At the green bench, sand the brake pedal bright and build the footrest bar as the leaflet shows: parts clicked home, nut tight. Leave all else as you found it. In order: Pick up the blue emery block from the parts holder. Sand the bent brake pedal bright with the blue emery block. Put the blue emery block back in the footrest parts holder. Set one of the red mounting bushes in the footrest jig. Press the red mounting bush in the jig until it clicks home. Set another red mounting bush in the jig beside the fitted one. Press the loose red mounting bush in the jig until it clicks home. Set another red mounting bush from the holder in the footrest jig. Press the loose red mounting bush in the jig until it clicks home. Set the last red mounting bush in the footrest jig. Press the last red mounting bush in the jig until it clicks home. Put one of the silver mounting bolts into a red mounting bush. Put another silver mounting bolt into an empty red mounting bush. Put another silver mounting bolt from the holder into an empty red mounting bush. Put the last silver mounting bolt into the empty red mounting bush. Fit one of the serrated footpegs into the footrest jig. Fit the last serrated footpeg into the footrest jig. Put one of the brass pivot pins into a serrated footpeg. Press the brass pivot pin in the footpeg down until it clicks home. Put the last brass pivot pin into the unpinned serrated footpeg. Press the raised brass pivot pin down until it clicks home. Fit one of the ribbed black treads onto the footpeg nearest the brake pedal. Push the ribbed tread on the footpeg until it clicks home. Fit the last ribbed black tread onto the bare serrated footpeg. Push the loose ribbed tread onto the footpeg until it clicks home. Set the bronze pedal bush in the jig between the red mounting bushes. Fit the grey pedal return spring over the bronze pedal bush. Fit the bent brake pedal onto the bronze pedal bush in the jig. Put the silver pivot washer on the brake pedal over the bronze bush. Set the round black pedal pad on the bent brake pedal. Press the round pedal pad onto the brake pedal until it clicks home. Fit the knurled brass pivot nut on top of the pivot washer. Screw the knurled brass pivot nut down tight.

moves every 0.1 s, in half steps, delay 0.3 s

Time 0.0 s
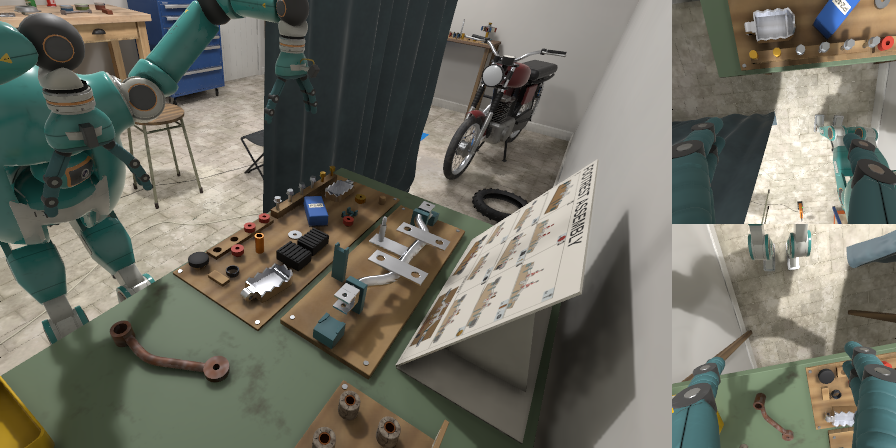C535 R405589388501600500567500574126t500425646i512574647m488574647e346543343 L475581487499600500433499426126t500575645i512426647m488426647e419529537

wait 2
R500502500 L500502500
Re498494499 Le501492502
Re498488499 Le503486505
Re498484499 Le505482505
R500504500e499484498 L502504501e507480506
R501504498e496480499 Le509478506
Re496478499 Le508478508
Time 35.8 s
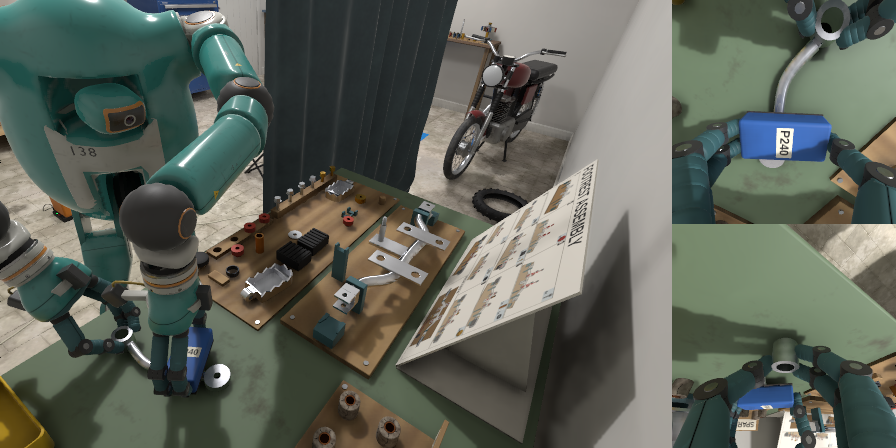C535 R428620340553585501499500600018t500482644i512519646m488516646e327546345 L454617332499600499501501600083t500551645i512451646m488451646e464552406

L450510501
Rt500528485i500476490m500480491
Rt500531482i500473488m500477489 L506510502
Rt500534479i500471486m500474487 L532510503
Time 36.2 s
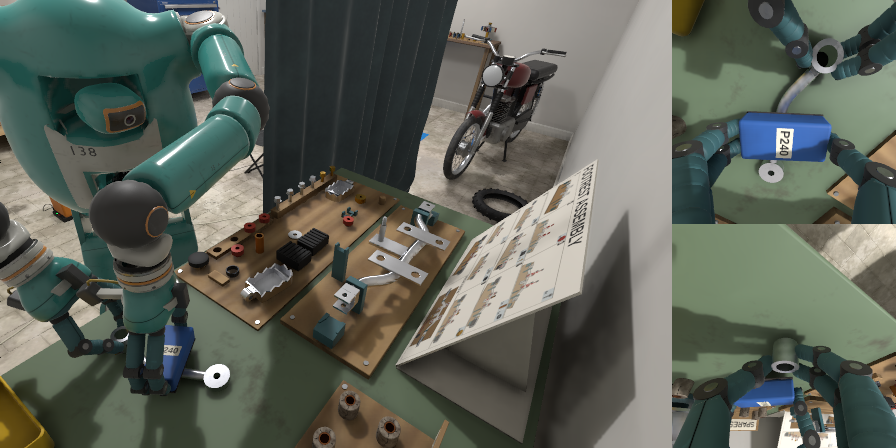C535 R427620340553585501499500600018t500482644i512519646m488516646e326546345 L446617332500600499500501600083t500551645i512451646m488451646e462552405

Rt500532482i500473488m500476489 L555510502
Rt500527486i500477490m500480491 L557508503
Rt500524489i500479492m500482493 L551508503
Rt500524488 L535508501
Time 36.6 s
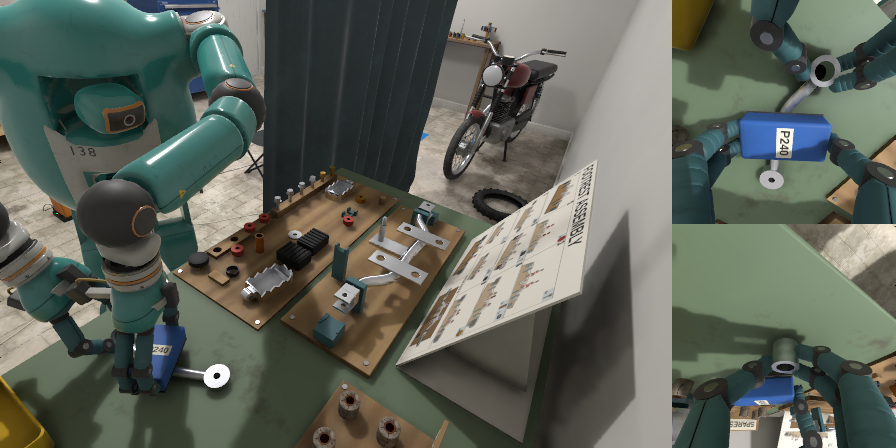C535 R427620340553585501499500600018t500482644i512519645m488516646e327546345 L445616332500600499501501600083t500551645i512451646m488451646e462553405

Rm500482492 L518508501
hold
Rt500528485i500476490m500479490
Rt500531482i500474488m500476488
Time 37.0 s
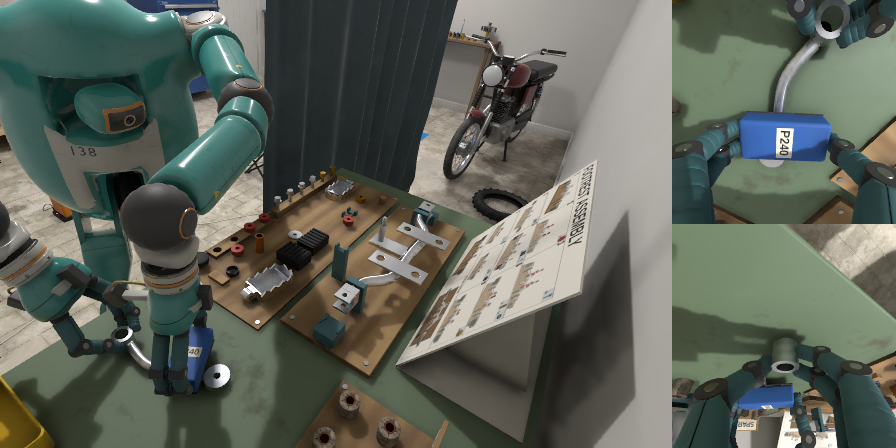C535 R428620340553585501499500600018t500482644i512519646m488516646e326546345 L454617332499600499501501600083t500551645i512451646m488451646e464553406

R498500499t500517493i500486495m500488495 L507492504
Rt500499500i500500501m500500501 L504462509
R498496499t500498500i500501500m500501500 L510438525501498498500
R498496501t500497500i500502500m500502500 L518440557500496500500
R496486501t500498500i500503500m500504500 L529460584502494501500
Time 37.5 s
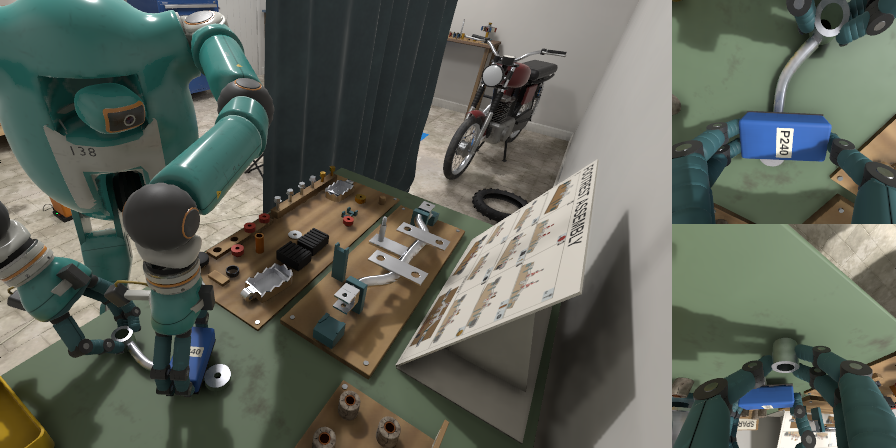C535 R428620340553585501499500600018t500482644i512519646m488516646e327546345 L455616332499600500501500600083t500551645i512451646m488451646e465552406

R492464498501500504500t500493500i500508500m500510500 L536480597502494501500e596494575
R476450489501500513500t500491500i500508500m500510500 L538494599502494501500e586496581
R451454481500500523500m500508500 L537500601
R436456475499498529500 L537498601502494501500
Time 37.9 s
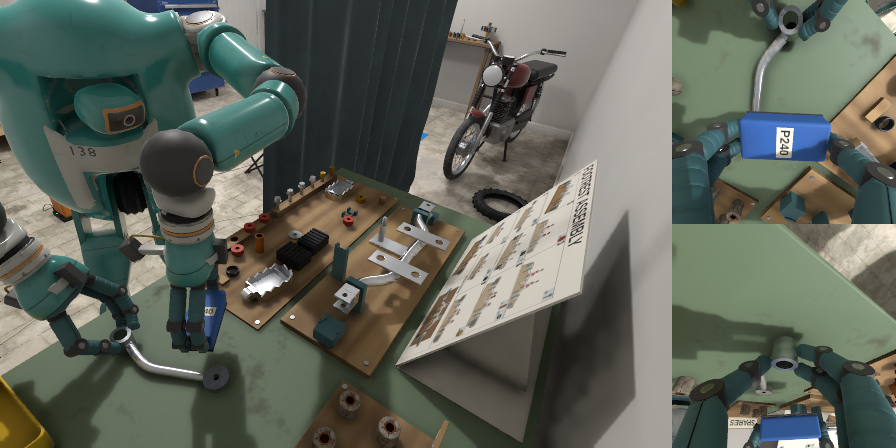C535 R427618340553585500499500600025t500478645i512521646m488519647e326545345 L459604343500600500498500600083t500551645i512451646m488451646e480548416

R431462473500500531500e489452503 L539502602501494502500
R431464471500500531500t500500501 L539502602501494502500
R433464472500500531500 L538500599502494501500
R433466472500500531500 L538500599502494501500
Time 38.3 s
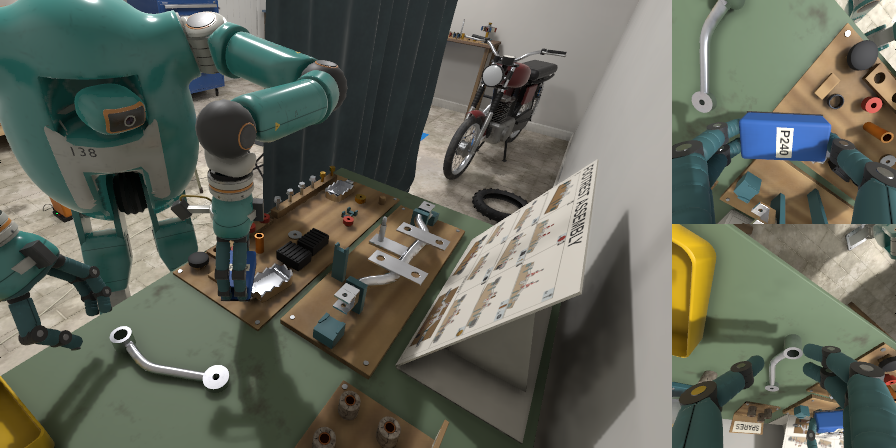C535 R417608336540592500499501600042t500469645i512529646m488529647e322536345 L467603365501600500494500600083t500551645i512451646m488451646e497548434

R437466473500500531500 L538500599502494501500
R446472477500500529500 L538500599500494500500
R455476482500500523500e505476505 L538500599500494500500
R470484488500500515500e503482503 L539500602502496501500
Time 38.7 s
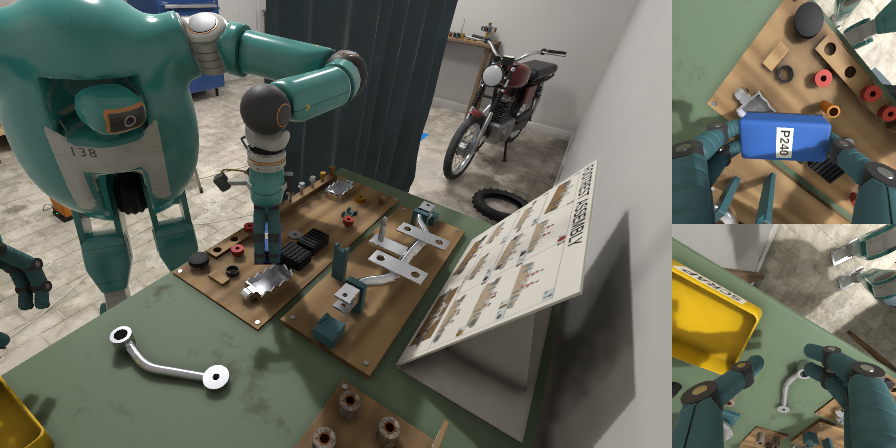C535 R402600329518598500499500600043t500469646i512529646m488529647e320527346 L476603387500600500489500599083t500551645i512451646m488451646e508545456

R487494494 L538498599502496501500
L538500599502494501500
L538498599500494500500
L535514592500494500500
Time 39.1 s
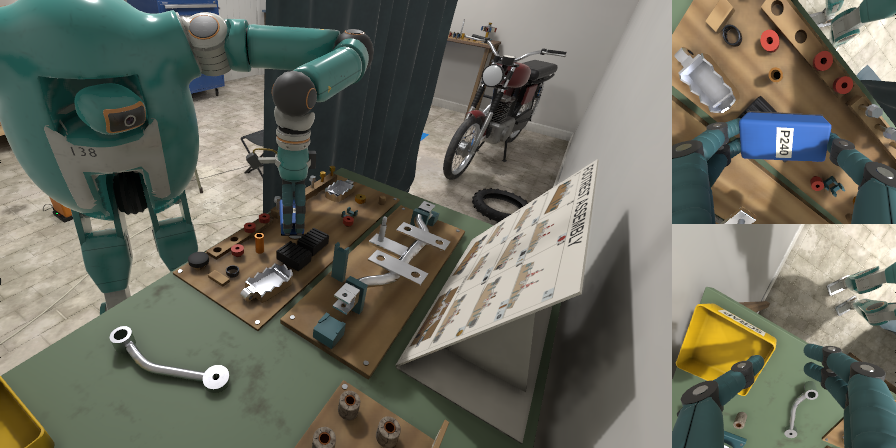C535 R392594325501600500499500600043t500469646i512529646m488529647e321523347 L485603409500600499485501599083t500551645i512451646m488451646e511538480

R500500500 L529538576
L520556549502498501500
L511560522
L503550505
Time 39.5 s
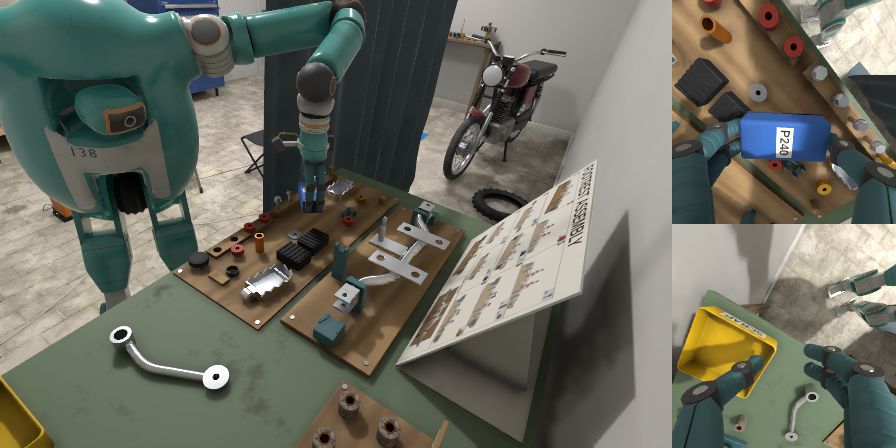C535 R391595325501600500499500600043t500469646i512529646m488529647e321523347 L493605431500600500481500598083t500551645i512451646m488451646e506524501

L500528500501500498500
L500514500
L500508500
L501506498
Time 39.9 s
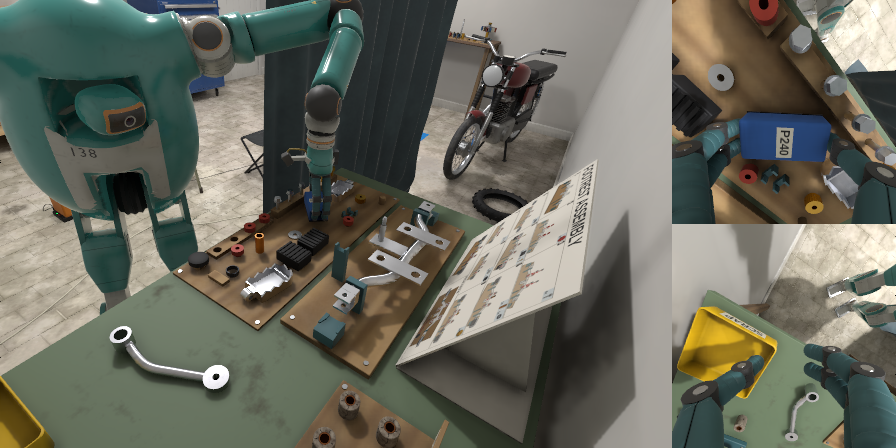C535 R391595325501600500499500600043t500469646i512529646m488529647e321523347 L495617437499600500480500598083t500551645i512451646m488451646e505525503

L501502498
Lt500455491m500535494
hold
hold
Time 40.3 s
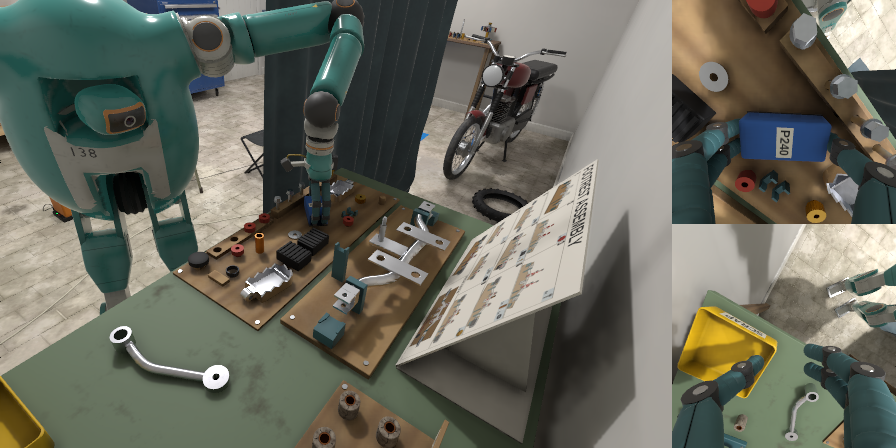C535 R391595325501600500499500600043t500469646i512529646m488529647e321523347 L495619437500600500480500598083t500551645i512451646m488451646e506526503

L500500500t500476499i500518499m500518499
L500498500t500499500i500500501m500500501
Lt500501500i500498500m500498500
L500496500t500502500i500498500m500498500
L500486500t500503500i500497500m500497500
L500474500t500508500i500493500m500493500
L500466500t500506500i500494500m500494500
L500466500t500503500i500497500m500497500
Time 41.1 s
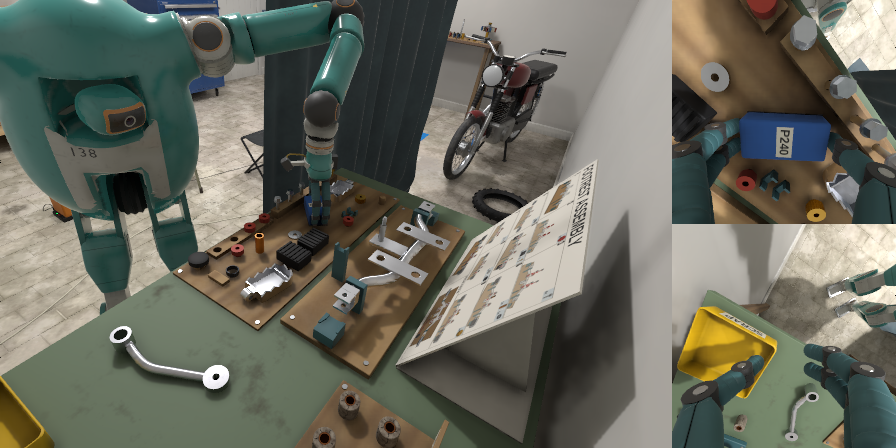C535 R391595325501600500499500600043t500469646i512529646m488529647e321523347 L495618437500600500480500598089t500554645i512448647m488448647e506525503

L500470500
L498476499t500499500
L500486500
hold
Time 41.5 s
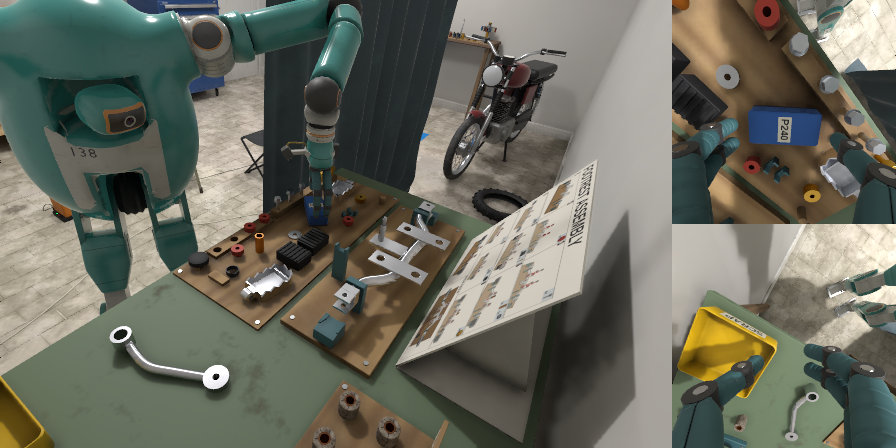C535 R391595325501600500499500600043t500469646i512529646m488529647e321523347 L495611437500600500480500598100t500560645i512442647m488442647e504522505

L500500500
hold
L496498499t500496500i500504500m500503500
L484484491500506500500t500488500i500511500m500511500
L465472482500512500500i500511500m500511500
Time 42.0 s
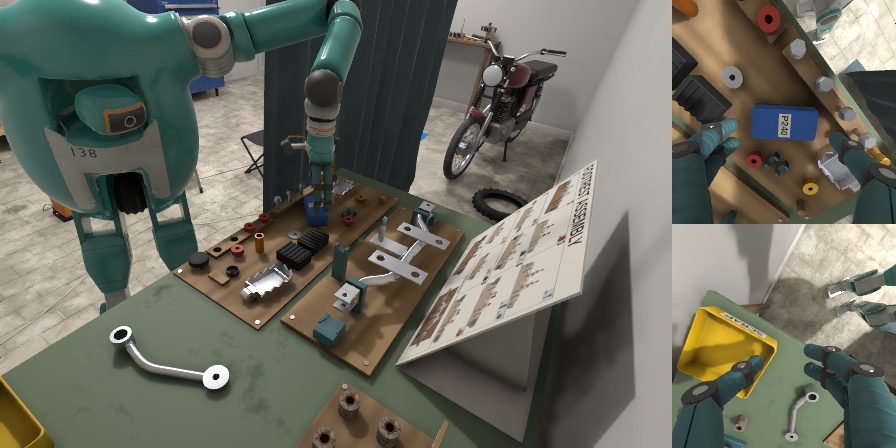C535 R391595325501600500499500600043t500469646i512529646m488529647e321523347 L495609437500600500480500598099t500559645i512442647m488442647e503520505

L440480469500520500500t500492500i500511500m500511500
L418494459499528502500t500496500i500512500m500512500
L411500455499532502500t500496500i500505500e529552429
L409502455500532500500t500494500i500505500m500505500e527554416
